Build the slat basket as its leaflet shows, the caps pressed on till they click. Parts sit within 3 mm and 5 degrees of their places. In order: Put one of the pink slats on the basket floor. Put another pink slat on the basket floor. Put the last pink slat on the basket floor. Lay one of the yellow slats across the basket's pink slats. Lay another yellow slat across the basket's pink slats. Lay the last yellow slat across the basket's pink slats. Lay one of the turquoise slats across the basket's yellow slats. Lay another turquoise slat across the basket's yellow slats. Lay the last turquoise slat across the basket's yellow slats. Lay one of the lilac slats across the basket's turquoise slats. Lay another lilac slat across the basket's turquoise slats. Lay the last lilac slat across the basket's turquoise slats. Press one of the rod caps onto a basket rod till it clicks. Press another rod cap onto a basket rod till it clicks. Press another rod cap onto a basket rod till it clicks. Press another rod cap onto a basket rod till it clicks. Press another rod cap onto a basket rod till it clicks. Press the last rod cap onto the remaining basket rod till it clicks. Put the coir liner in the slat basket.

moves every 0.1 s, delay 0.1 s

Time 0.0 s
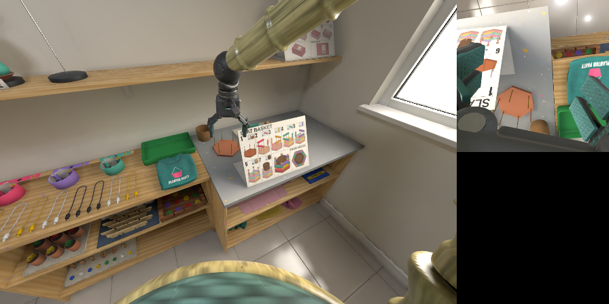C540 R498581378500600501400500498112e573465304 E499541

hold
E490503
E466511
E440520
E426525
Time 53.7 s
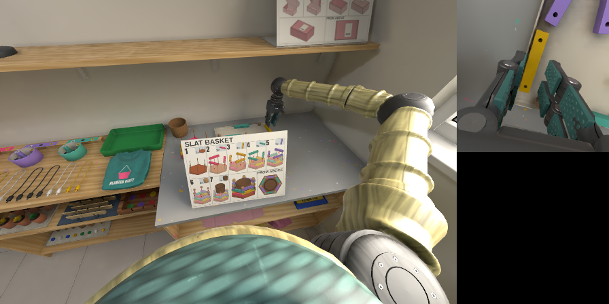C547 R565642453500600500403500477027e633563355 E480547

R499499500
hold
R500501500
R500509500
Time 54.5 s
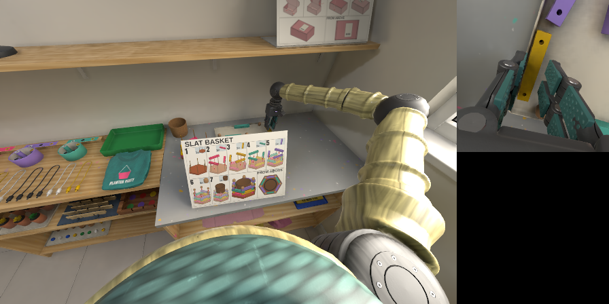C547 R565650453500600499403500477027e632565357 E480547

R500504499
R499500500
hold
R499499500500500500473
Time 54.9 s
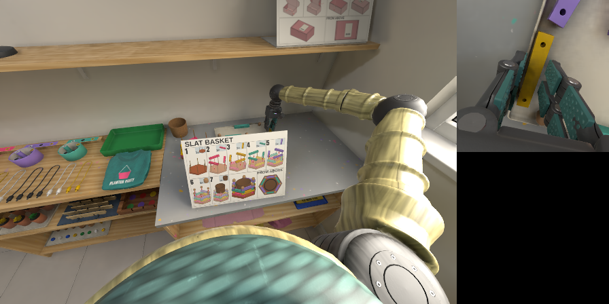C547 R565652453500600499403500477027e632566357 E480547

hold
hold
hold
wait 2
R498484499e502498498
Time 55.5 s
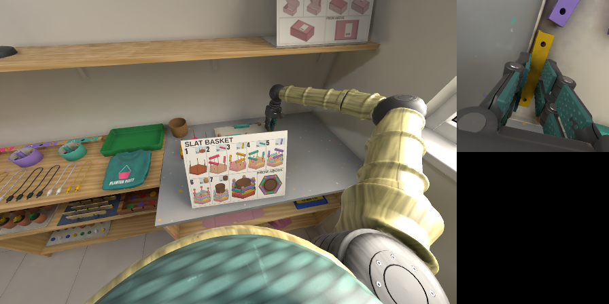C547 R565652453500600499403500477017e631566357 E480547

R494470497500501500500e503495497
R483464489500506499500
R470468482500510499500
R459476478500512500500
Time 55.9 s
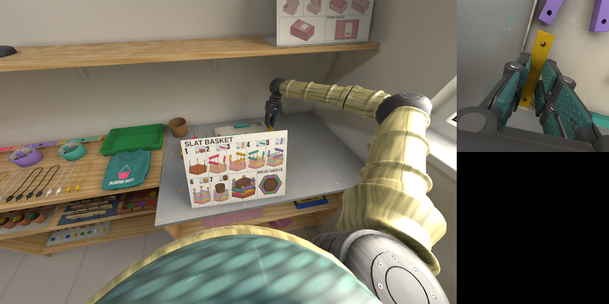C547 R560640451500600500402500483017e632561356 E480547

R454484474500513500500e491491506
R453489473500513500500e489494508
R453489473500513500500e488495509
R453488473499514501500
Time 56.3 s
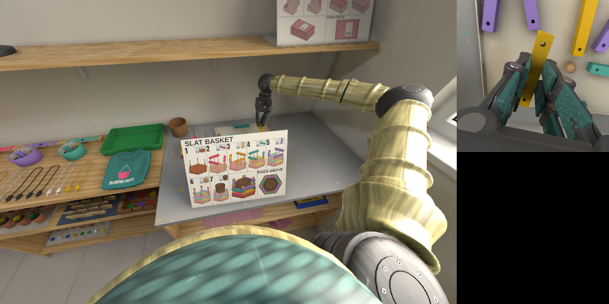C547 R541633440501600500400501502017e628558359 E480547

R453489473499514501500
R453489474500513500500e482491511
R453490473500513500500e480492512
R453490473500513500500e478492513
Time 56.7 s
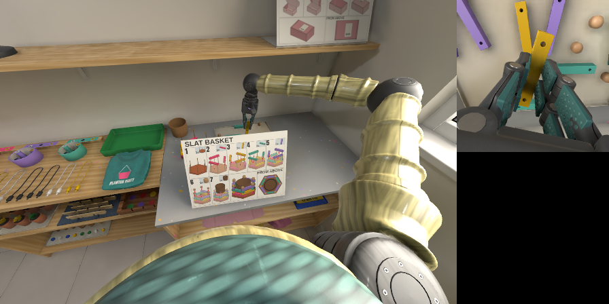C547 R521628428501600500402500522017e620554364 E480547

R453488474500513501500e476490513
R452489474500513501500e475490513
R453490474500513500500e471490514
R453492473499513500500e469489514
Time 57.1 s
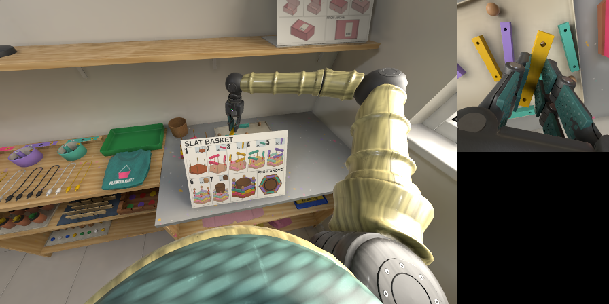C547 R500624417500600500409500541017e608549370 E480547

R453495473500513501500e468490513
R452498473500514501500e466491513
R453500473500513500500e464493513
R454501474500513500500e464493512
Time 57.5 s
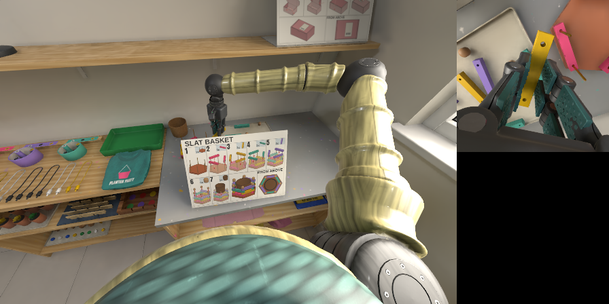C547 R480622405500600500419500558017e593545376 E480547

R457501475500513501500e463495511
R466500480500513501500e470496508
R475500486500513501500
R488500493500508501500
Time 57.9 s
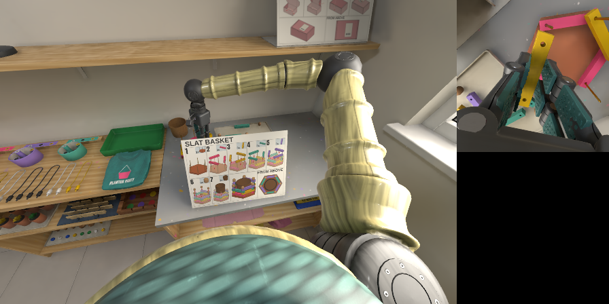C547 R464623395500600500432500573017e580543379 E480547

R496500498
hold
hold
hold
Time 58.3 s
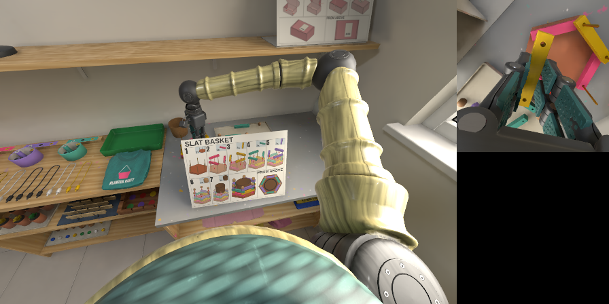C547 R461623394499600500435499576017e579543379 E480547

hold
hold
R501500500
hold
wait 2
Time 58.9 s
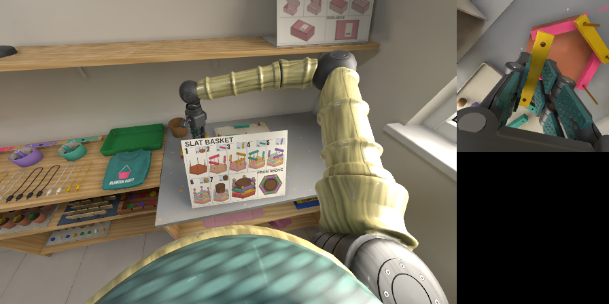C547 R462623394499600500435499576017e580543379 E480547

R500506500
R500513500
R500514500
R500512500e499508502
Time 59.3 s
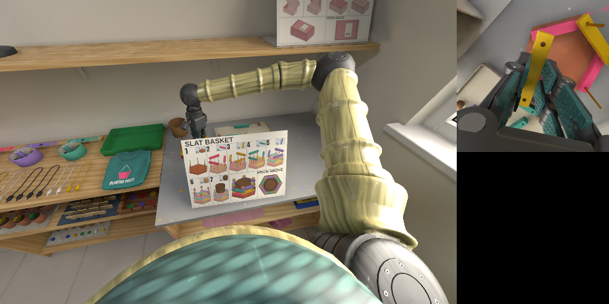C547 R462627394499600500435499576017e579544380 E480547

R500515500e499509502
R500521500e497511503
R499527500e496514504
R499530499e496515504
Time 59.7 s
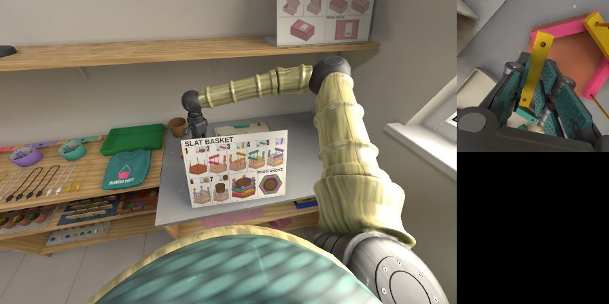C547 R462636395499600500435499576017e578549381 E480547

R500526499e497513503
R500518499
R500509500
hold
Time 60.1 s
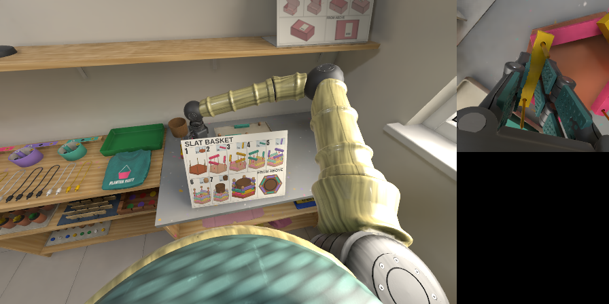C547 R462644395499600500435499576017e577553382 E480547

hold
R499501500500500499510
hold
hold
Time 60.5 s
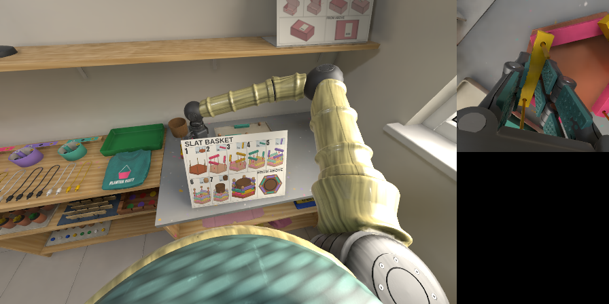C547 R462645395500600500435500576028e577553382 E480547

hold
R500491499
R500477500
R502464501500499500500e509484495
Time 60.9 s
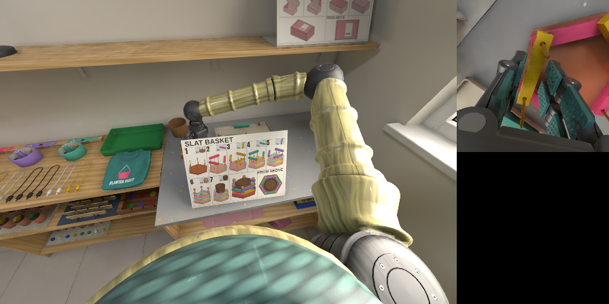C547 R462641394500600500435500576027e577550381 E480547

R507456503500496500500e515483493
R518465507500492500500e522489492
R532480512500487500500e532496490
R541496515499483500500e537504489
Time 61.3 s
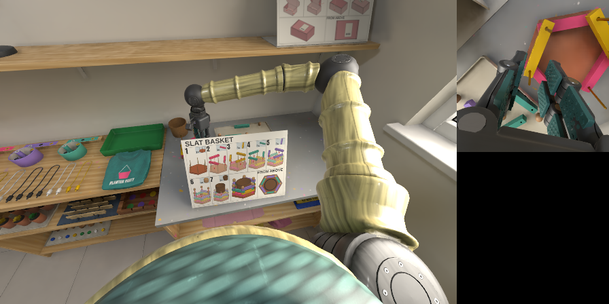C547 R469626398499600500427499568027e587545378 E480547

R544502517499482500500e538508488
R544505517500482499500e536510488
R543508517500482499500e536510487
R541510516500482500500e532510487
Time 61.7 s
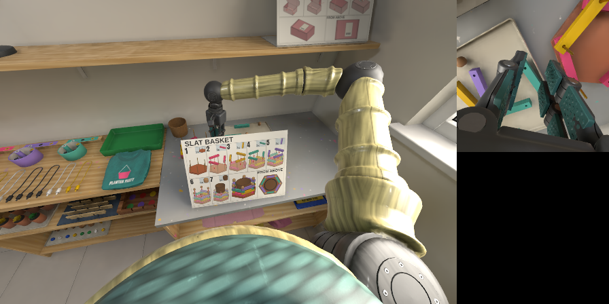C547 R488628405499600500411500546027e603549373 E480547

R541512516500482500500e532511486
R542513516500483499500e530511486
R542513516500483499500e528512486
R541513516500482500500
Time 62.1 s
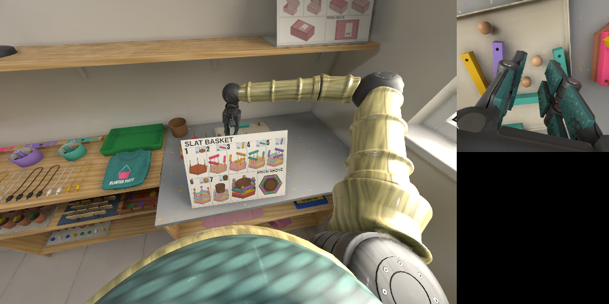C547 R507634412500600499402500521027e616554367 E480547

R541513516500482500500
R540512515500482499500
R537511514500482499500e520509487
R531510512500483500500e517512489
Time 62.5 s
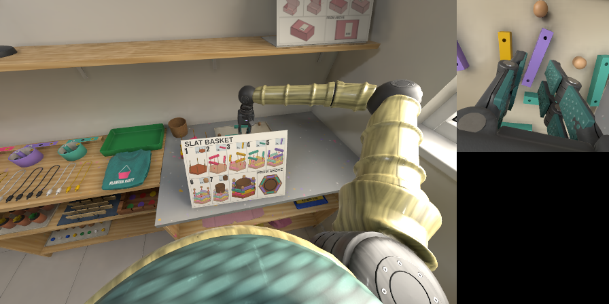C547 R524639419500600499400500494027e626558360 E480547

R523508509500483500500
R515505506501486499500
R505501502501493499500
hold
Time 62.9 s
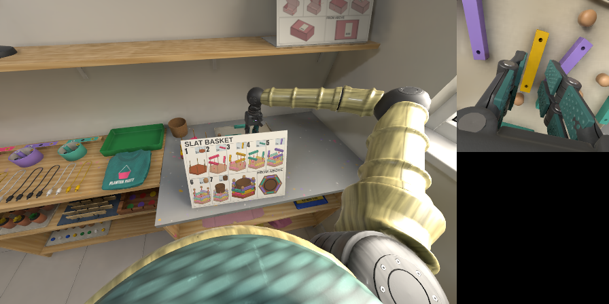C547 R531642422500600500403500475027e630560358 E480547

hold
R500500500
R500507500
R499519499
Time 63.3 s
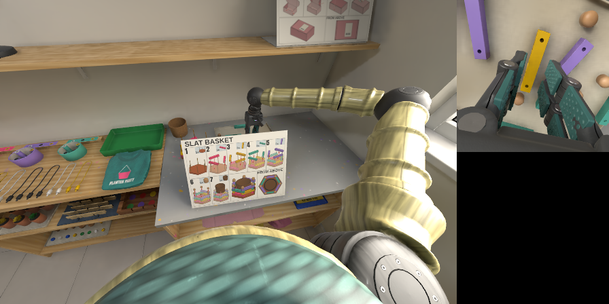C547 R531643422500600500403500475027e630560358 E480547

R499527498
R499527499
R499519500e499510502
R499509499e501507500
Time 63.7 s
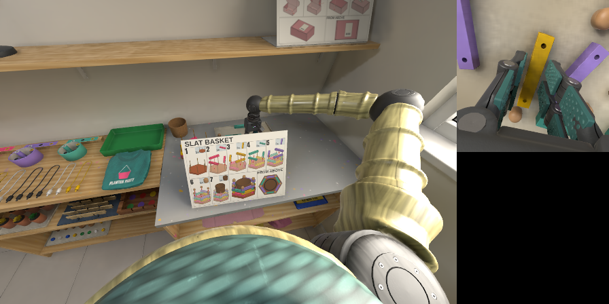C547 R531654422501600500403500475027e628564359 E480547

R499503499e500501500
hold
hold
R500499500500501500473
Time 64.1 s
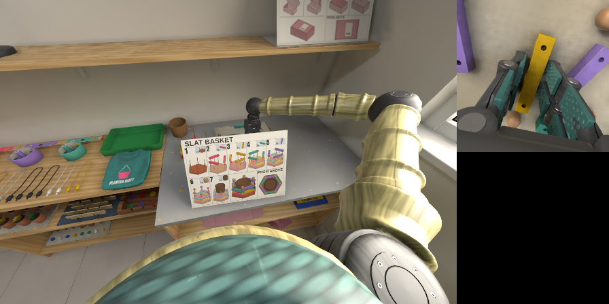C547 R531654422500600500403500475027e628564359 E480547

hold
hold
hold
hold
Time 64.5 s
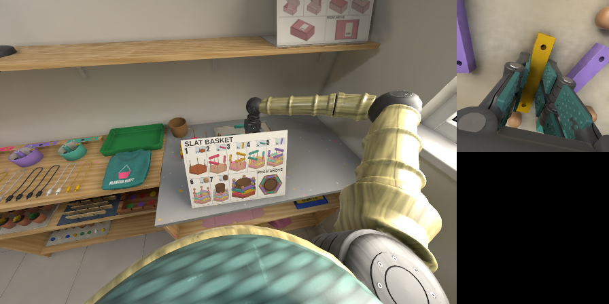C547 R531654422500600500403500476017e628564359 E480547

hold
R498487499
R495473499500499500500
R486463500500494500500e496489502
R474463501500488500500
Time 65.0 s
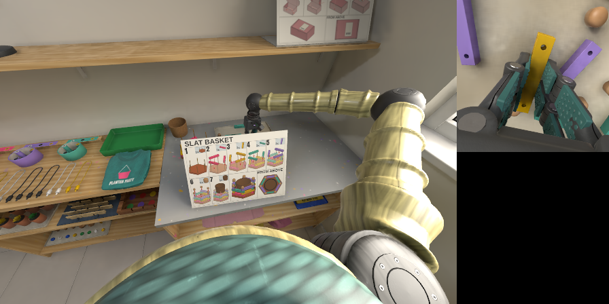C547 R528645422500600500404500472017e628561360 E480547

R463468502500485500500
R456474502500484500500
R453478501500483500500e467491520
R453478502500483500500e466492519
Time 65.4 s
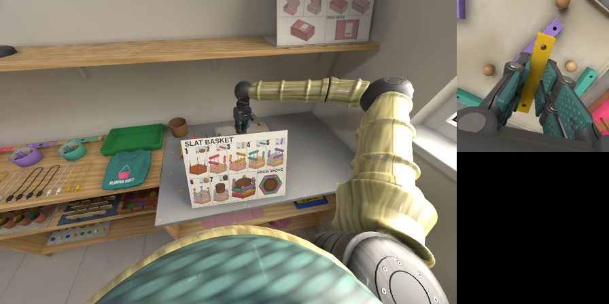C547 R511633423500600500413500450017e616555367 E480547

R453481501500484500500e465491518
R453482501500484501500e463490517
R451486501500483501500e461493517
R450491502500483500500e458496517
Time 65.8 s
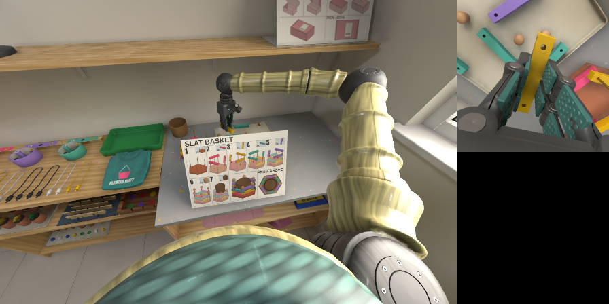C547 R490625423500600499428499430017e600551375 E480547

R448496502501483500500e456497516
R449500501501484501500e457500514
R451500501501484501500e459501512
R455500501500484501500e461501510
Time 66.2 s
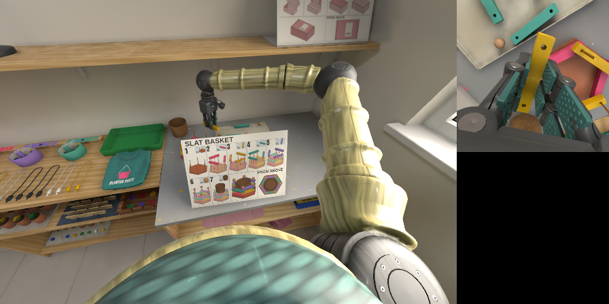C547 R469624424500600500448500415017e580551381 E480547

R464501501500483500500e469502507
R474501500501484500500e477504505
R487500500501490501500e490501502
Re499500500
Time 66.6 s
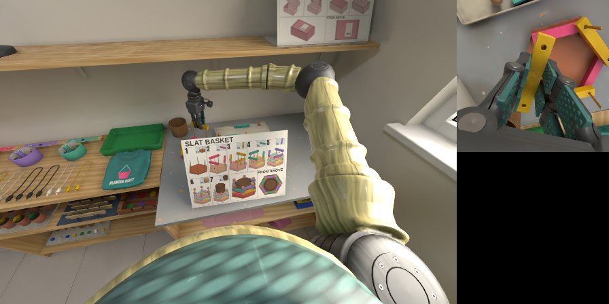C547 R457625424500600500467500406017e570551383 E480547

hold
hold
R499508500
R498515499
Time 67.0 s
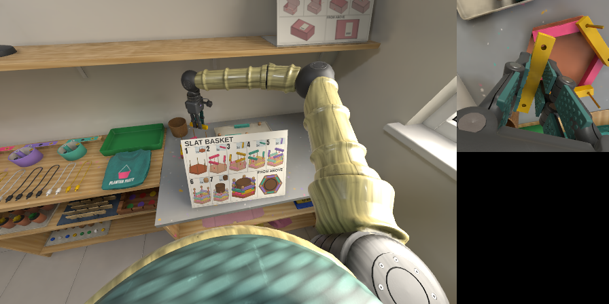C547 R457626424499600500467500406017e570552383 E480547

R499516499
R500513500
R500515500
R499520500
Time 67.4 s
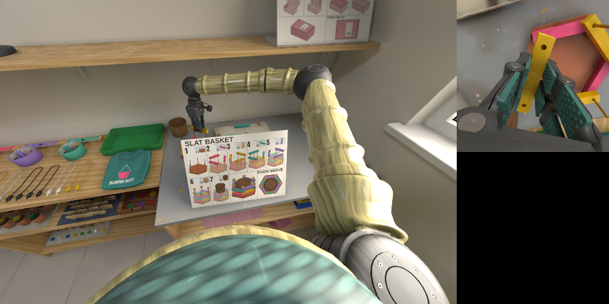C547 R456632424499600500467500406017e569554384 E480547

R499527500e498514503
R500531499e498516503
R500527499500500500500e498513502
R500518499e496510502
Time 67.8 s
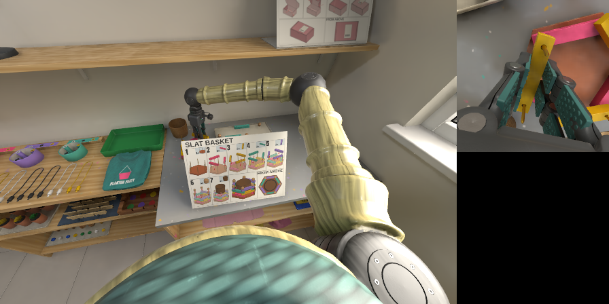C547 R456646424499600500467500406017e568561385 E480547

R500508500
hold
hold
R500500500500500500510
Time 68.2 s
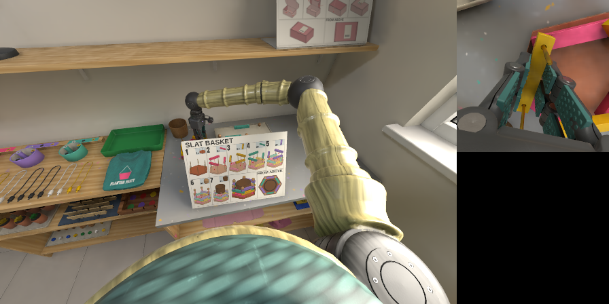C547 R456648424500600500467500406017e567563385 E480547

hold
hold
hold
R499497499
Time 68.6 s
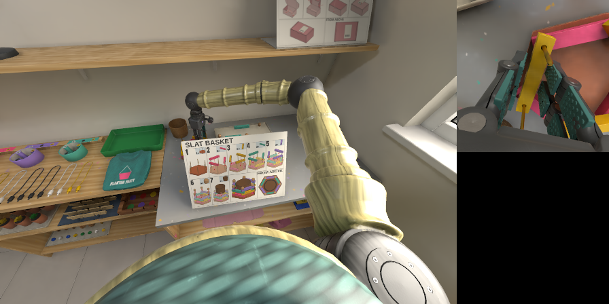C547 R456648424500600500467500406027e567563385 E480547

R499483499
R500467500e503485498
R505455501500499500500e509480496
R512454503500497500500e513479495
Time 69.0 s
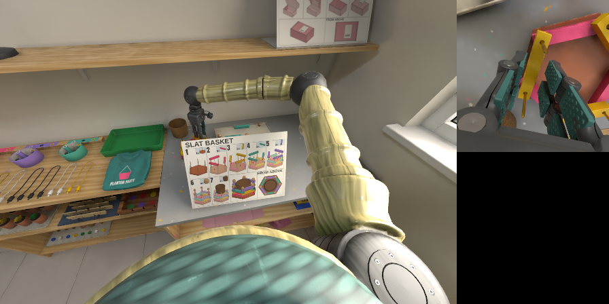C547 R457636424500600500467500405027e569557384 E480547

R528468507499493500500e526486493
R544488511499490500500e537499492
R553503513500488499500e541506491
R553511513500488499500e540508490
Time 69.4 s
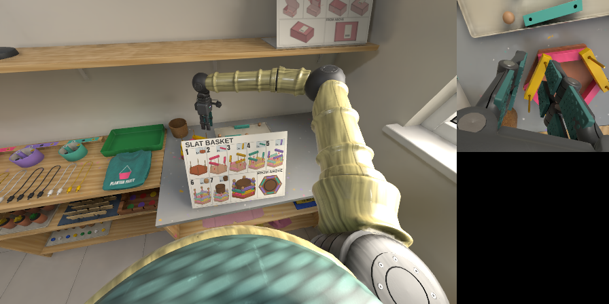C547 R473628428500600500480500402027e583554381 E480547

R549518512499488500500e537512490
R547522512499488500500e533512490
R546525512500488500500e530512490
R543524510500488500500e528513490
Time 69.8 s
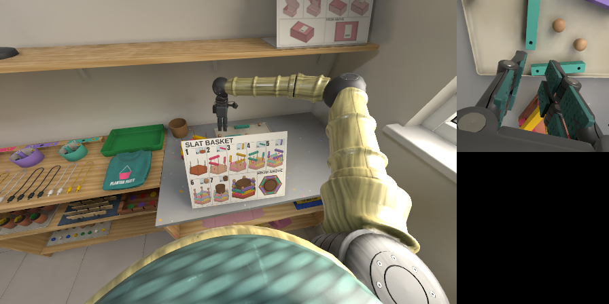C547 R495638434500600499498499400027e599559376 E480547

R534518507500488500500e521510492
R524512506500489499500e516507493
R512507503500493499500e507504497
hold
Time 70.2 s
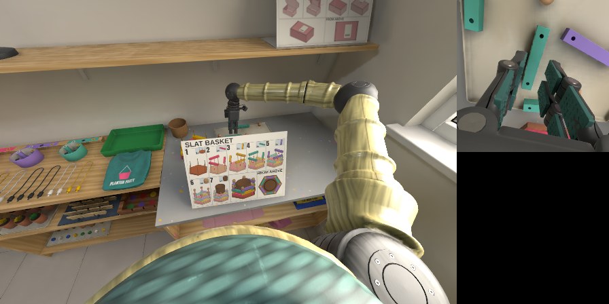C547 R506644437500600499513499401027e605563373 E480547

hold
hold
hold
R500512499501500500500
R499523498
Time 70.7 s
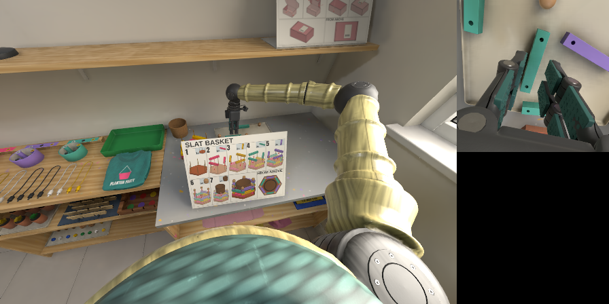C547 R506646437500600500514500401027e605563374 E480547

R499527498
R499522500e499510501
R500514500e499508501
R500505499e501506500
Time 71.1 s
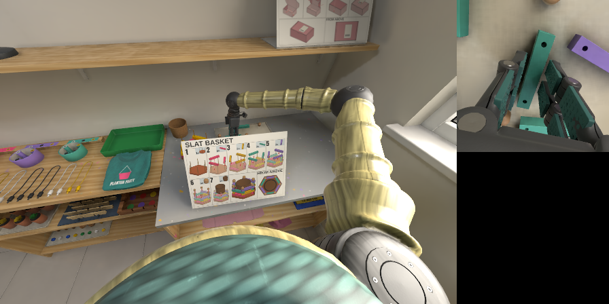C547 R506655436500600500514500401027e604567374 E480547

Re502501499
hold
hold
R499500500500500500473
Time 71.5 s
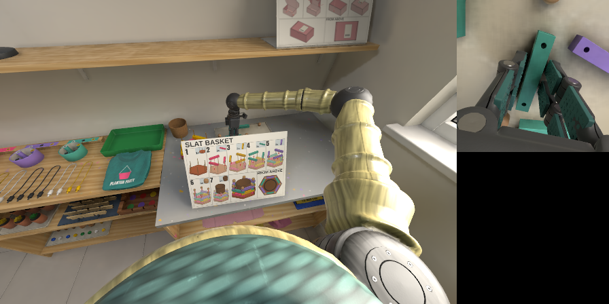C547 R506655436500600500514500401027e605567374 E480547

hold
hold
R500499500
hold
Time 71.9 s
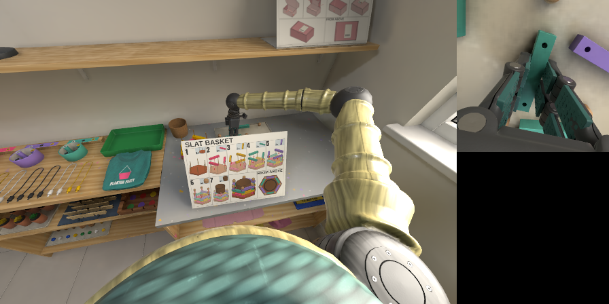C547 R506655436500600500514500401017e605567374 E480547

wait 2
R499486499
R497471497
R490459493500503500500e501483498
R482456487500506500500e497485500
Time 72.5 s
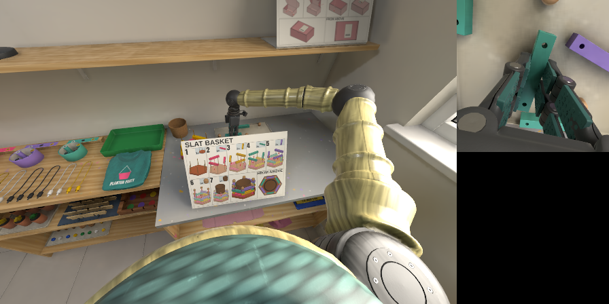C547 R505647435500600500513500401017e605562374 E480547

R474457482500507500500
R469463478499508500500
R464470474499508500500e481484506
R461477472500508500500e479488507
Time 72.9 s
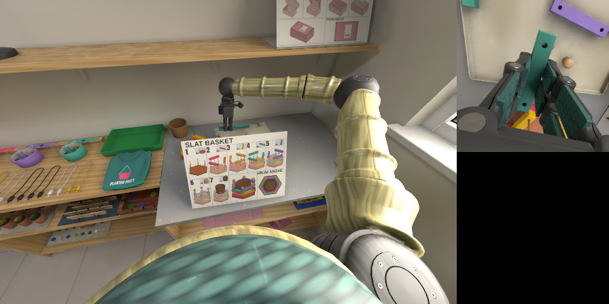C547 R493630427499600500502500400017e600555375 E480547

R458487470500508500500e474491509
R457494469500508500500e473492509
R456499468500508500500e471494509
R456500468500508500500e469495509
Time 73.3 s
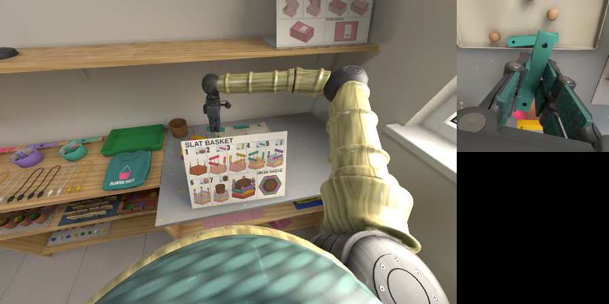C547 R475625414500600501490501401017e588551379 E480547

R457501468499508500500e466496509
R457501469499508501500e466496508
R458500469500508501500e465497507
R462500471500508500500e466498506
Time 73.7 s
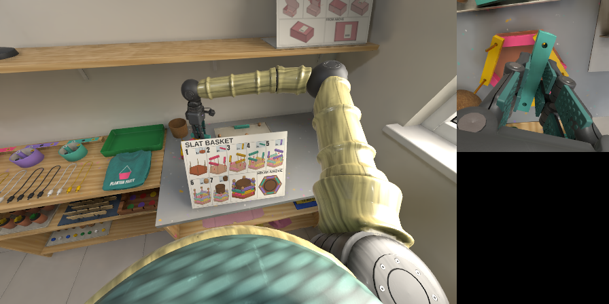C547 R457626401500600500478500403017e573549382 E480547

R469500477500508500500
R478500484500507501500
R489500491500504501500
hold
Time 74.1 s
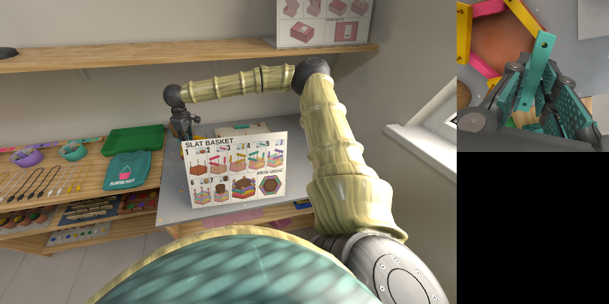C547 R445626392499600500467500406017e564548384 E480547

hold
hold
R499508500
R499515500500500499500e496509502
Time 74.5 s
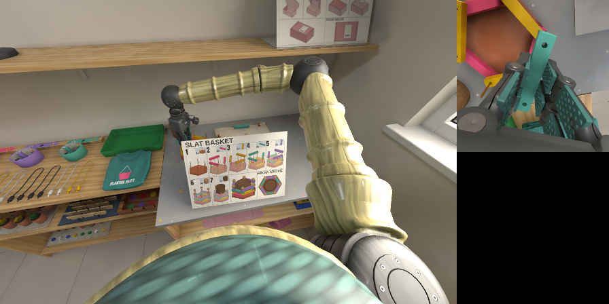C547 R445626391499600500467500406017e564548384 E480547

R499516500
R500514500
R500518500
R500525500e496515503
